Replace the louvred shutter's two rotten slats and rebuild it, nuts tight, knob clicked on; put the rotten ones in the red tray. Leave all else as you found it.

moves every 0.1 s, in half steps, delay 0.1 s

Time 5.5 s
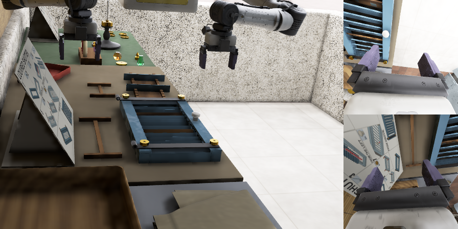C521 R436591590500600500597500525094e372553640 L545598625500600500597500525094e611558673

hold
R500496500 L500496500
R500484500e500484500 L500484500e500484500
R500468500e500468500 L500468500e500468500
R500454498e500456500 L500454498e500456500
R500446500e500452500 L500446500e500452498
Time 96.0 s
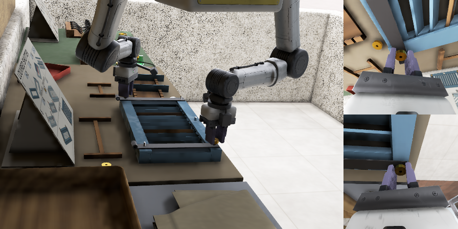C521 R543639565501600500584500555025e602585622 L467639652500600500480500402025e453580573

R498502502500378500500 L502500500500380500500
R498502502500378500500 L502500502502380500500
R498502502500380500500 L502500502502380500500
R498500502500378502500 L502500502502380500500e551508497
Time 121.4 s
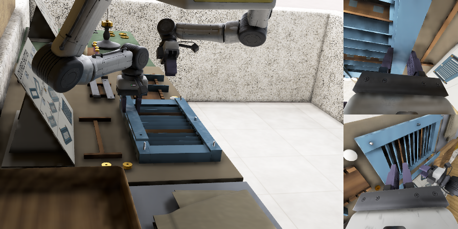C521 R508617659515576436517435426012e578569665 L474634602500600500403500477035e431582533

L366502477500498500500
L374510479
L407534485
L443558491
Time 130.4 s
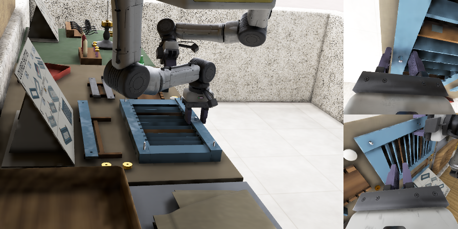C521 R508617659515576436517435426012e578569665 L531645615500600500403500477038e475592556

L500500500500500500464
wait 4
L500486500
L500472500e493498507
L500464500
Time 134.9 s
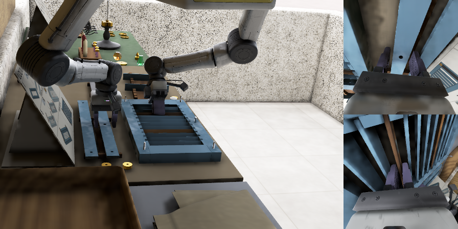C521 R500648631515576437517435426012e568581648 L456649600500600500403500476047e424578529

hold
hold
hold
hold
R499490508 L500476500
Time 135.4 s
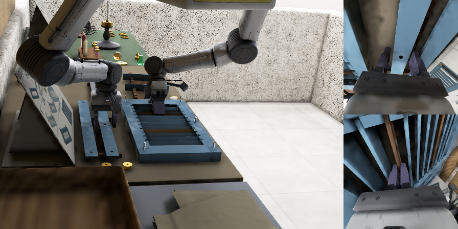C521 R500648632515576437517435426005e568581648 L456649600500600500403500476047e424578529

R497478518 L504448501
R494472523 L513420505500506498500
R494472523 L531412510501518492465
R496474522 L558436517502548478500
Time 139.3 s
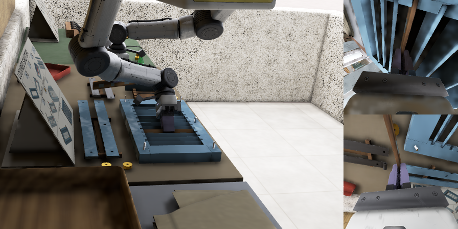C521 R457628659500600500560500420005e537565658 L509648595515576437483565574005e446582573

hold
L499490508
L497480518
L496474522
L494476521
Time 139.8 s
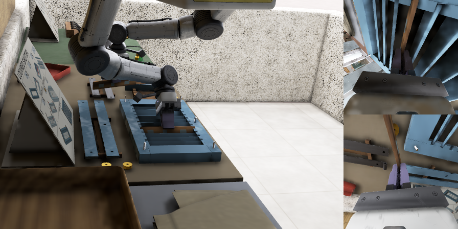C521 R457628659500600500560500420005e537565658 L508645597515576437482565574005e445582574

L494476521
L494474523
L493466529
L489454537502500500500
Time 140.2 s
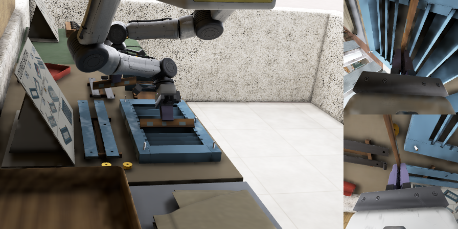C521 R457628659500600500560500420005e537565658 L507640601515576437482565574005e444580576

L471440546506496501500
L449438543513492505500
L416460517531480510500
L391488484546472517500
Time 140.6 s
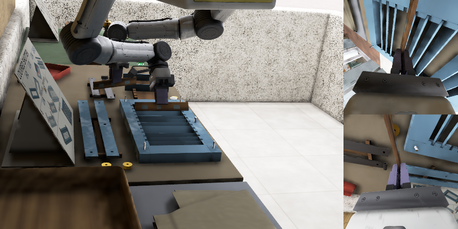C521 R457628659500600500560500420005e537565658 L500628610516581443478559578005e438576579

L375504463551468520500
L375504461551468522500
L382502468546470525500
L391502472542472524500
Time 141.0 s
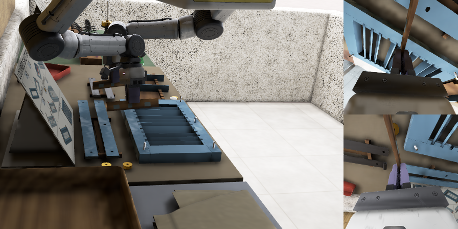C521 R457628659500600500560500420005e537565658 L475628604512597479453524585005e416570559

L417502478531478520500
L444500484520486514500
L475500493511494508500
L492500499504498503500
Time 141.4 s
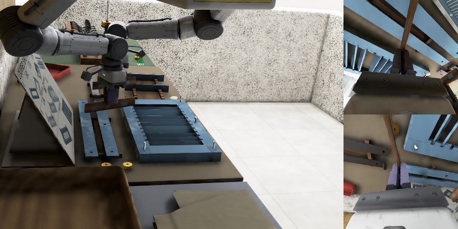C521 R457628659500600500560500420005e537565658 L459628599501600499440501580005e406564542

L498502500
hold
hold
B503498503
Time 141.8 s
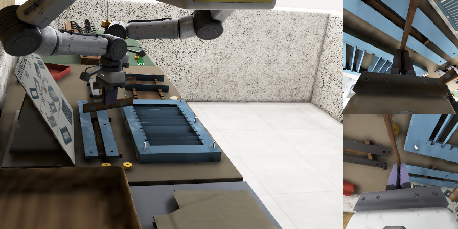C521 R457628659500600500560500420005e537565658 L459628599500600500440500580005e406563540

B510496507
B518494513
B525492519
B532489525
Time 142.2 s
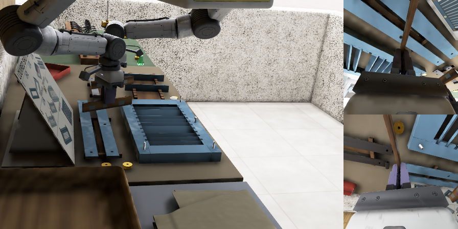C521 R453628662500600500562500422005e534565662 L457629602500600500438500578005e405563542

B538485530
B544482534
B549479538
B554476542
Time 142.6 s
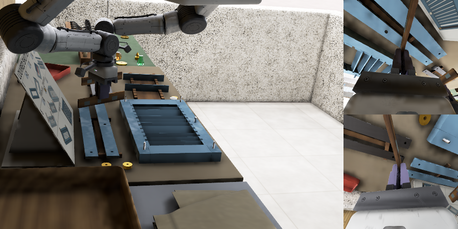C521 R442629672501600500569500427005e522565678 L450629613500600500431500573005e404563547

B558472546
B561468548
B562464550
B563461552
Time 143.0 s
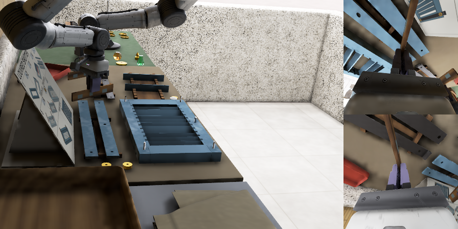C521 R424628686501600500578500437005e504565702 L440628629500600500422500563005e403563557

B562458553
B561456553
B559454552
B556452551
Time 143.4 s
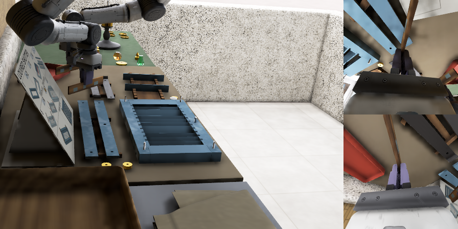C521 R404628703501600500587499451005e477565735 L430628649500600500413500549005e405563574

B551452549
B547453547
B543455545
B538458541
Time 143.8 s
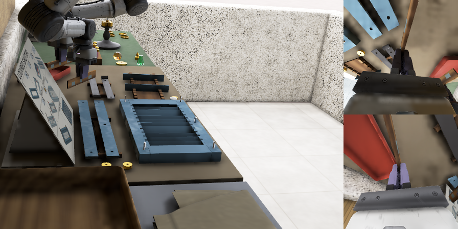C521 R392628714501600500593499462005e463565752 L424628664500600500408500538005e408563585

B532461537
B527465532
B523469528
B518475523
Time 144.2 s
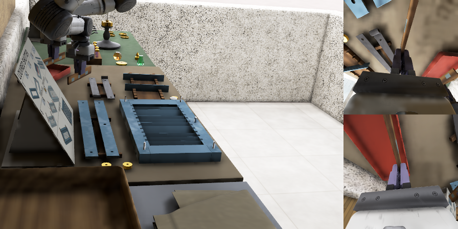C521 R383628723501600500596500473005e446565771 L420629677500600500404500528005e413563598

B513481517
B508487511
B504493506
hold
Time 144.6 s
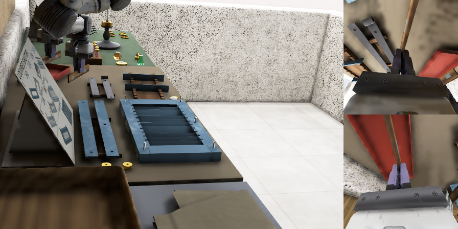C521 R380628726501600500597500476005e442565775 L419628681500600500403500524005e415563601

hold
hold
hold
hold
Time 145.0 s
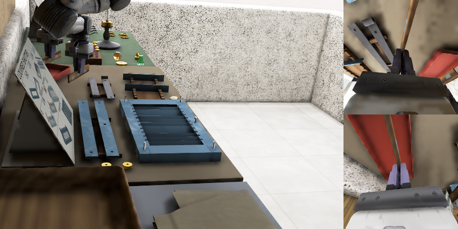C521 R380628725500600500597500476005e442565776 L419629681500600500403500524005e415563601

hold
R497518503500498500500
R497540505498498501500
R497560505498498501500
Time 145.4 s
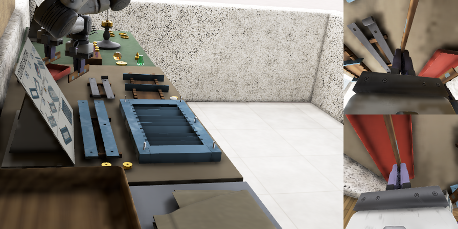C521 R379631726501600500597499477005e442565775 L419628681500600500403500524005e415563601

R500568503
R498560501
R500542500
R498528501
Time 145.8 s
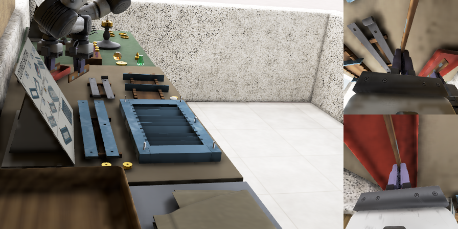C521 R379643726500600499597500477005e443568769 L419628681500600500403500524005e415563601

R500522500500500500511
R500514500
hold
hold
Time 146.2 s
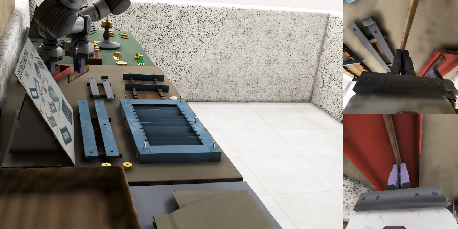C521 R379647726500600500597500477009e443568766 L419628681500600500403500524005e415563601

hold
hold
hold
hold
R500472500
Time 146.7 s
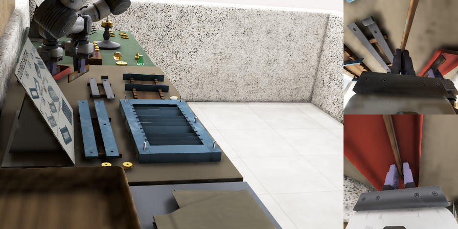C521 R379647726500600499597500477016e443568766 L419628681500600500403500524005e415563601

R503442500
R517414504501504502500
R542408509500512500508
R587436516500528500500
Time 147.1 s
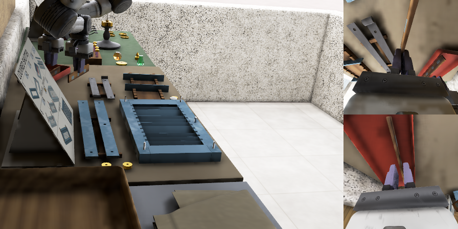C521 R381634727499600500597501476016e444568773 L419628681500600500403500524005e415563601

R624474523500542497500e584534581 L500500503
R647500525500550497500 L486500514
R647502525499550498500 L466500534
R644502525499550498500 L436500557
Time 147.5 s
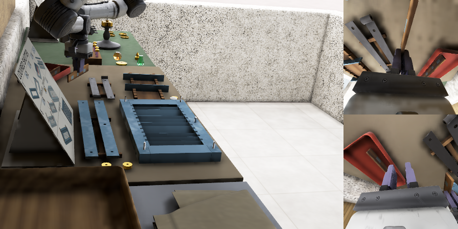C521 R406628731499600500586500449024e459573789 L417629682500600500403500524005e415563602

R645502526500550497500 L420500576
R647502525502548499500 L409498585500498500500
R647502525502548499500 L405498588
R647502525499548498500 L403498590
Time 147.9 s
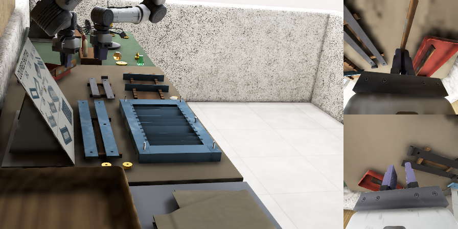C521 R435628736499600500564501423024e483579799 L400629698501600500403501523005e408565616

R644502525499548498500 L404500591
R641502525502548499500 L404500591
R634504523502546499500e617472530 L406500587
R609510518499538498500 L412508579501498502500
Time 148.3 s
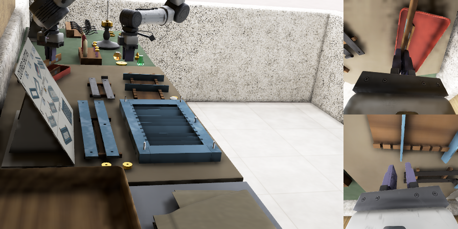C521 R468629742499600500530500405024e516577808 L378629719501600500403501523005e400563643

R580520514499528498500 L426522568
R545532507500516500500 L452548546
R523540502 L476568521500500503500
R507528499 L493570504
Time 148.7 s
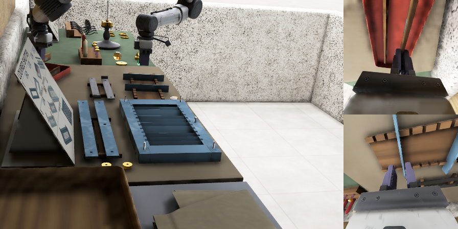C521 R479633744499600500517500401024e526573809 L368635729501600500402501522005e400561658

R503512500 L499556498
L500540500
L502528499500500500511
L502514499
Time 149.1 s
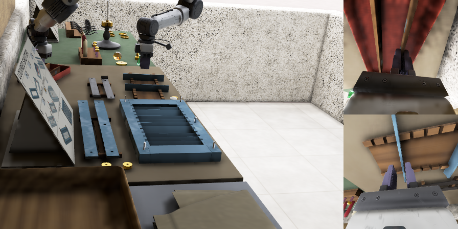C521 R480636744499600500517500401024e527574809 L367646729500600500402500522005e404564665

L500506497
hold
hold
hold
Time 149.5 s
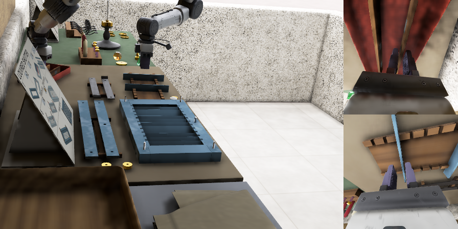C521 R480636744500600500517500401024e527574809 L367647729500600500402500522016e405564666

hold
hold
R500514497500502500500
R502530496500504500500
R502536496
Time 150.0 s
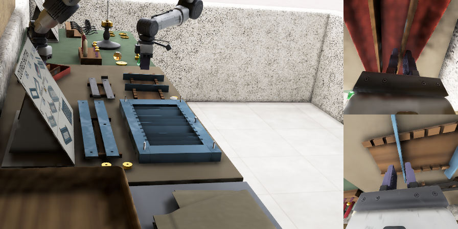C521 R480638744500600500516500401024e527574809 L367647729500600500402500522016e405564666

R502532499
R500528500
R500524500
R500516500
